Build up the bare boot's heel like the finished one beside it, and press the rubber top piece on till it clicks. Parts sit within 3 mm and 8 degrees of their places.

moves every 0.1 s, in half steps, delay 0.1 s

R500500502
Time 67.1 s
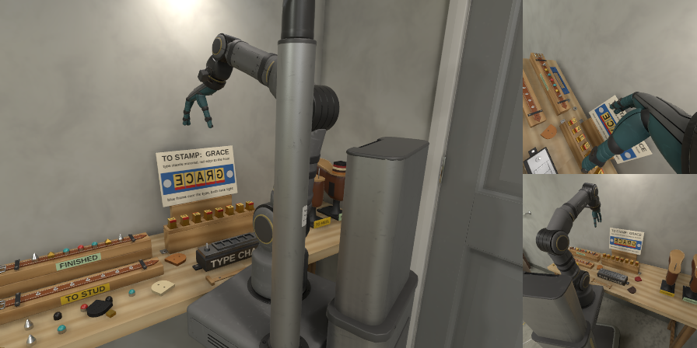C515 R454524474500600500421500562081t513490603i518589604m503590605e520509404

B497498500
B488493500
B476487500
B464480500
B455475500
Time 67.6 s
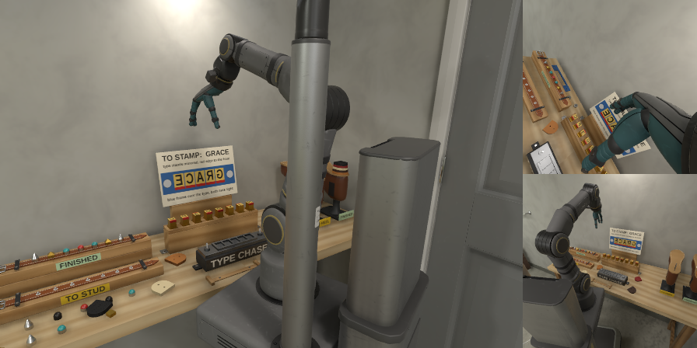C515 R461524473500600500421500562081t513490603i518589604m503590605e526509403

B449472500
B446470500
B446470501
B449471501
B455475500
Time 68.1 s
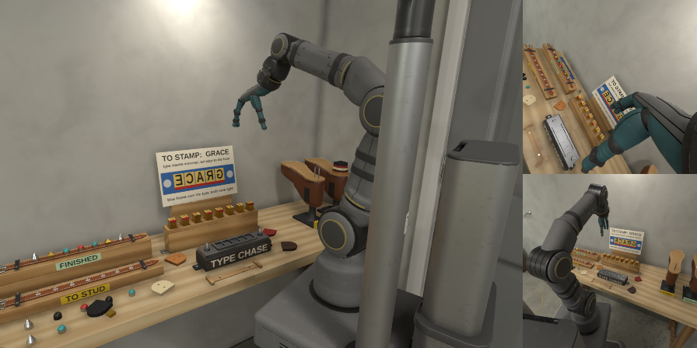C515 R493524468500600500421500561081t513490603i518589604m503590605e556509398

B463479500
B473485500
B485492500
hold
hold
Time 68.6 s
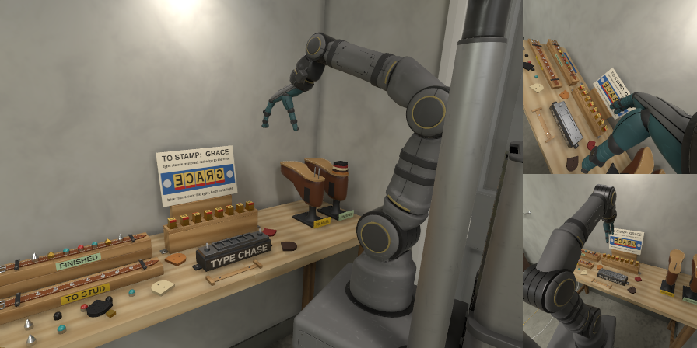C515 R510524465500600500421500561081t513490603i518589604m503590605e576509395

hold
hold
hold
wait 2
R489512504500498500500
R474526504500496500500
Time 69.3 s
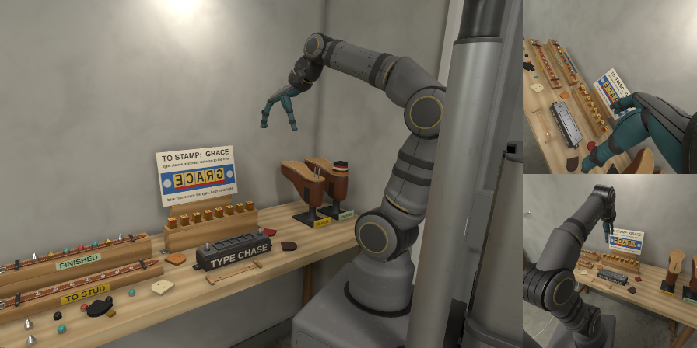C515 R510524465500600500421500561081t513490603i518589604m503590605e576509395

R449550507500490500500
R430572511500486500500
R411592513500484500500
R403602513500482500500t500502501i500498501m500497500
R397606512500482500500t500505501i500497501m500498500
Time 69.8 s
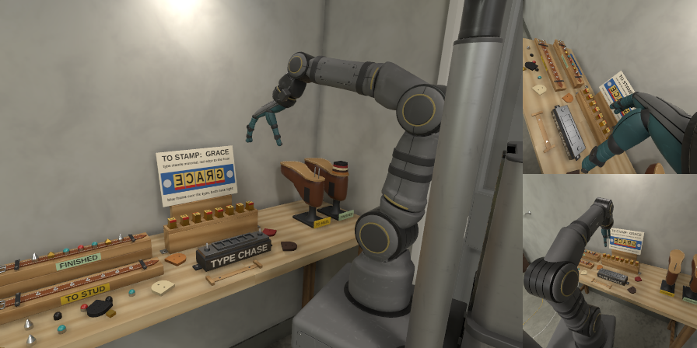C515 R498537467500600500416500555081t513490603i518589604m503590605e573508399

R396608514500480502500t500522504i499486504m500492501
R395608513500480502500t500502501i500498501m500497500
R396608514500480502500
R396608514502482500500
R396608514502482502500
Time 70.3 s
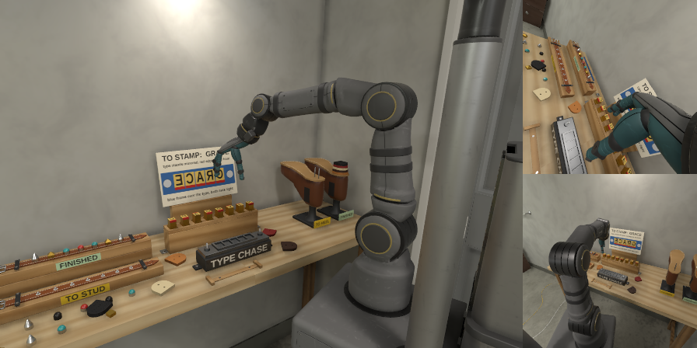C515 R474562470501600500409501541072t513498606i518582606m503584606e559508412

R395608513502480502500
R395608513500480502500
R396608514500480500500
R399608512500482502500
R407608512502484502500
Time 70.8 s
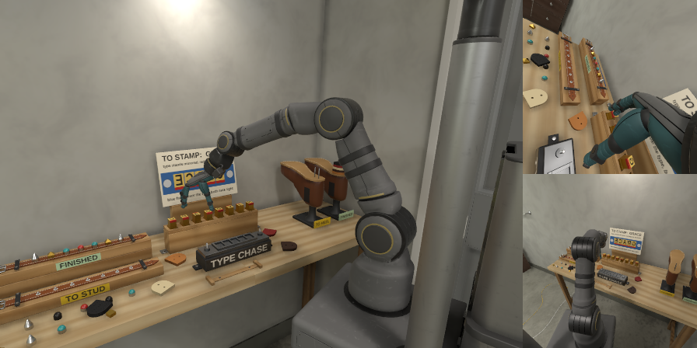C515 R447590473501600500403501525078t513494605i518584606m503585605e534521431

R420608511502486502500
R443602508502488502500
R464594504
R485570505
R493548503
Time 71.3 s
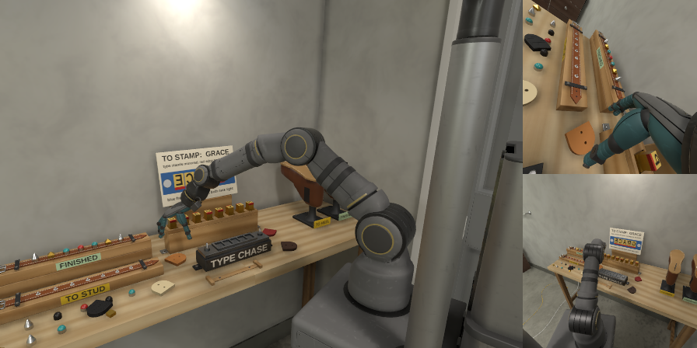C515 R433614475501600500401501516078t513494605i518584606m503585605e522536440

R500524502
hold
hold
hold
hold
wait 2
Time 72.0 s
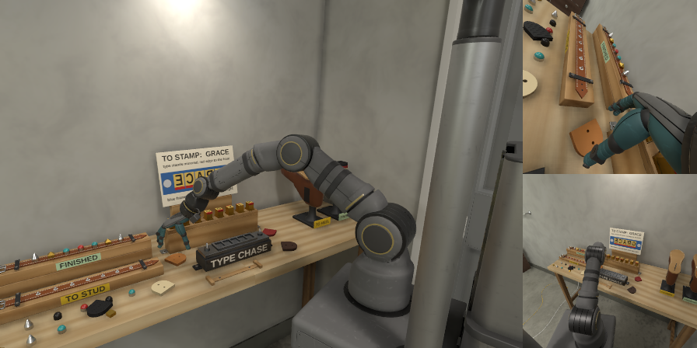C515 R432618475500600500401500516078t513494605i518584606m503585605e521538440

R502498502
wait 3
R504518499
R508538500500498500500
R508550500
R504544501t500502500i500501500m500497500
R502534500t500504500i500498500m500495500
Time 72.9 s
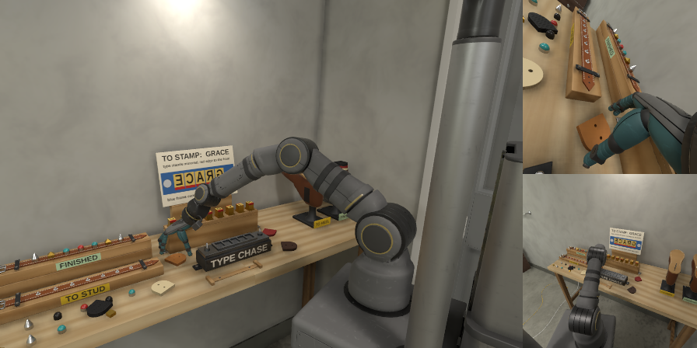C515 R433626475500600500401500515077t513494605i518584606m503584605e521541443

R502526500t500504500
hold
R500506500t500499500
Rt500505500i500498500m500498500
Rt500514501i500493501m500495500
Rt501522500i500488501m500492500
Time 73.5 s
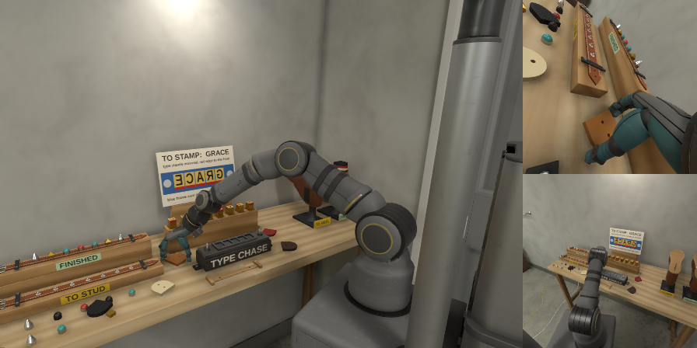C515 R433629475499600501401499515070t513498605i518582606m503580605e520542444

Rt501521500i500488501m500492500
Rt501519499i500489500m500493500
R500502500t501517498i500488499
Rt501517498m500496500
Rt501518498i499487500m500495500
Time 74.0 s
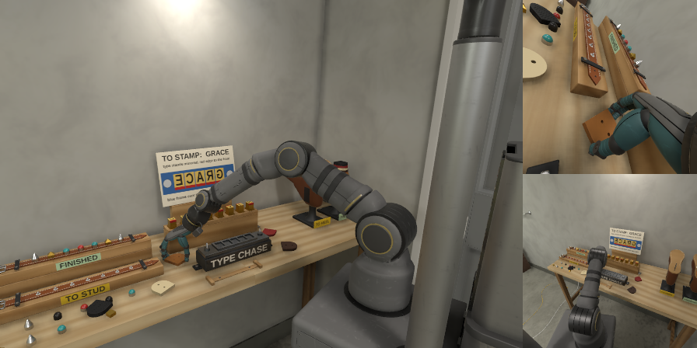C515 R434629475500600501401500515055t512507605i518576606m503572605e520542443

R500502502t502520497i499486499m500494499
hold
hold
R500488500
R500472500
R500442500
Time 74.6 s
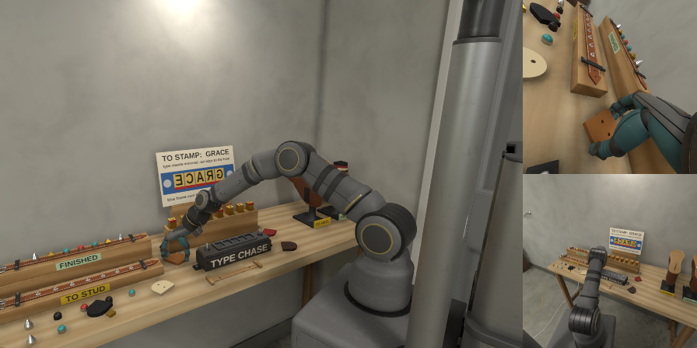C515 R433629475500600500401500515054t513507605i518575605m503571605e520542443

R502418500
R502396500
R503388503498502500500
R516392512498508500500
R535404524500518500500
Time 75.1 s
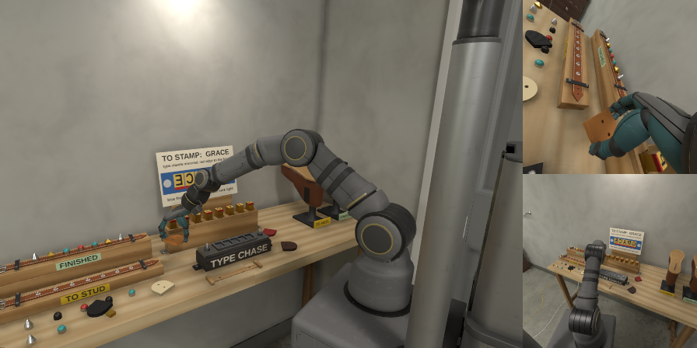C515 R434610475500600500401500515054t513507605i518575605m503572605e524533439

R566424544500532500500
R592440558500544500500
R611454572500552500500
R620460578500556500500
R623464581500560500500
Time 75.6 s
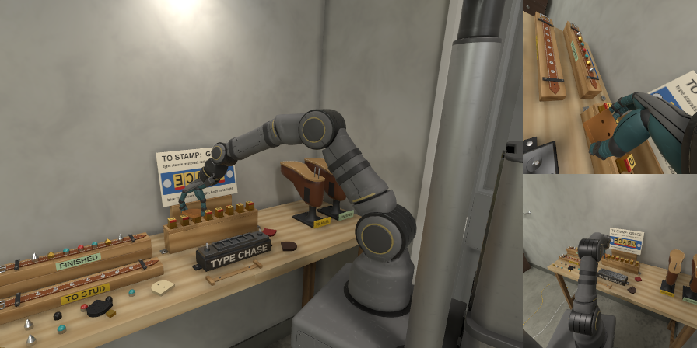C515 R450592485499600500409499541054t513507605i518575605m503572605e534521432

R624464579498560498500
R623464581498562498500
R625464582500560498500
R625466582500560498500
R625466582500560498500
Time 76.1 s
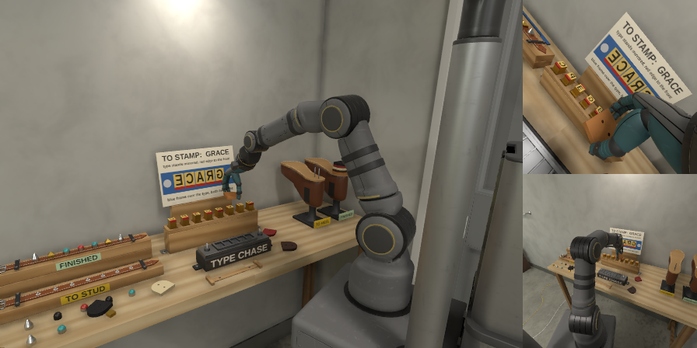C515 R479584503499600500439500579054t513507605i518575605m503572605e544514426

R623466583500562498500
R623464583500562498500
R623464581500560498500
R623464581500560498500
R623464581500560500500
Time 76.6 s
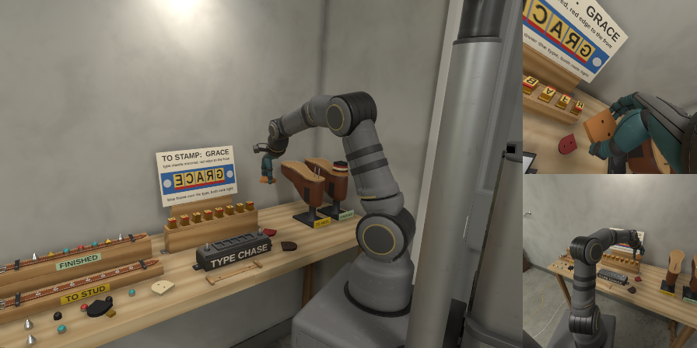C515 R508576522500600500484500599054t513507605i518575605m503572605e546513426

R625464583502560498500
R623466581502560498500
R621468581500560498500
R614472575500556500500
R603478568500550500500
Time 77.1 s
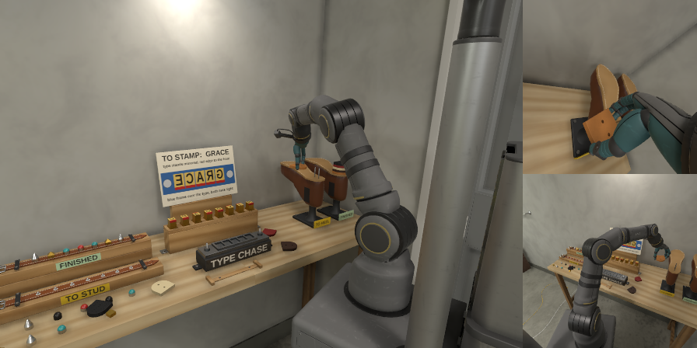C515 R537568540500600500532500595054t513507605i518575605m503572605e544519437

R578486553500538500500
R554494535500526498500
R527496518502514498500
R511498507
hold
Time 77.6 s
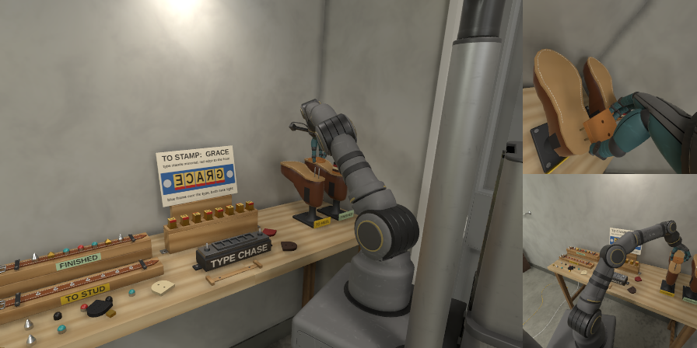C515 R555565551500600500558500582054t513507605i518575605m503572605e545528450

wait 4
R498500500
hold
hold
R498498502
hold
hold
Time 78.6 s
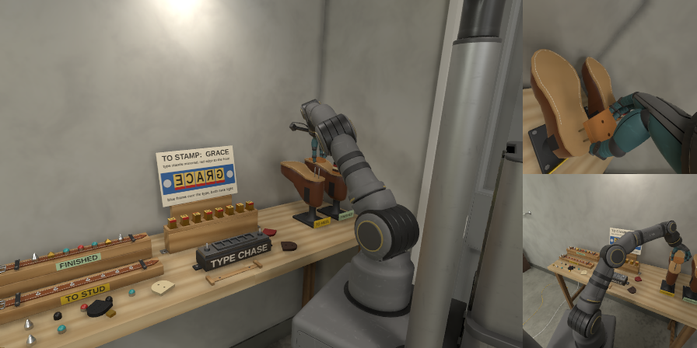C515 R555564551500600500558500581054t513507605i518575605m503572605e545528450

R498510502
R495518503
R495526503
R498526502
R500522500
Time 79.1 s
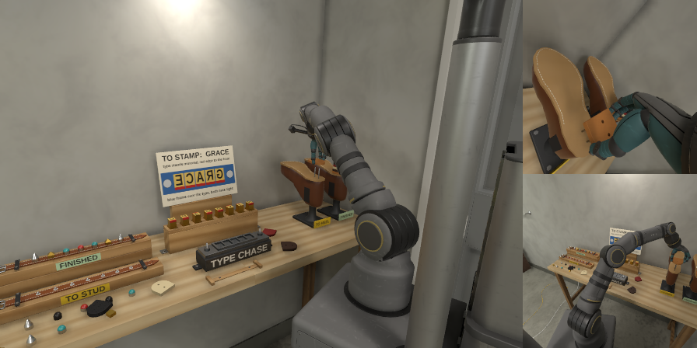C515 R554567552500600500558500581054t513507605i518575605m503572605e544529451

R500516500
R500512500
R500510500t500520498i500486500m500494499
R500510500
R500508500
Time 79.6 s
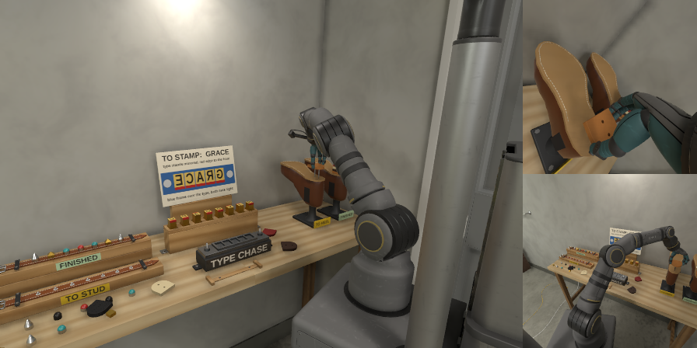C515 R554572552500600500558500581054t512507605i518575605m503572605e544529450

hold
hold
hold
R498514500t503520498
R498530500
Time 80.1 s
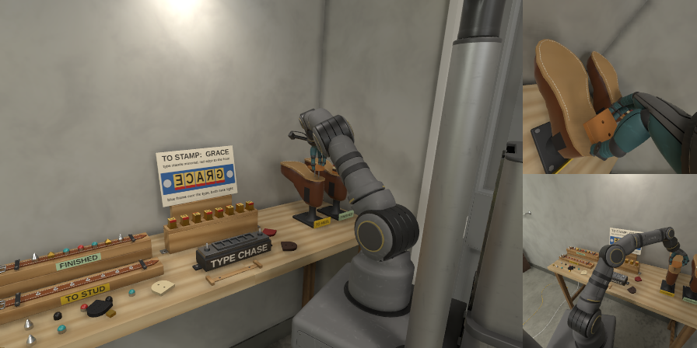C515 R554573552500600500558500581054t511507605i518575605m503572605e544529450

R498540500
R500540500
R500528500
R500518500
hold
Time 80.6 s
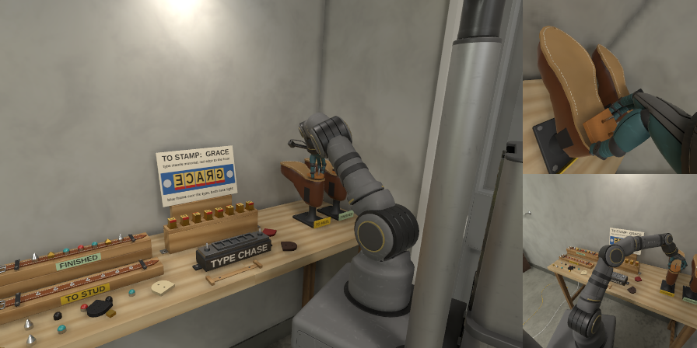C515 R554581552500600500558500581054t512507605i518576605m503572605e542529450

R498504500t501515499i499489500m500495499
R498500500t500505500i500496500m500498500
R500498500t500499500i500501500m500501500
Rt500499500i500501500m500501500
Rt500498500i500502500m500502500
Rt500498500i500502500m500502500
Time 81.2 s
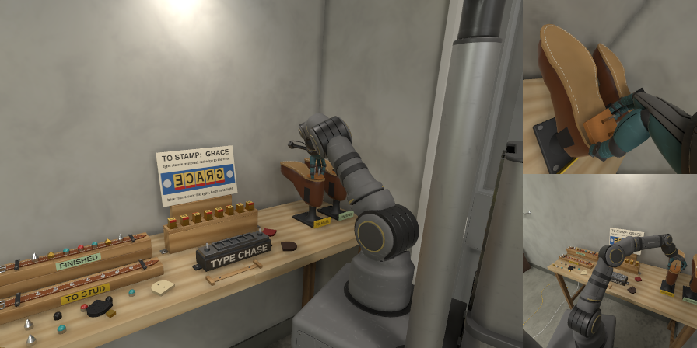C515 R554581552500600500558500581057t512505605i518578605m503573605e542529450

Rt500493500i500506500m500507500
Rt500491500i500507500m500509500
Ri500504500
R500498500t501496500i500499500
R498490500500498500500i500498500
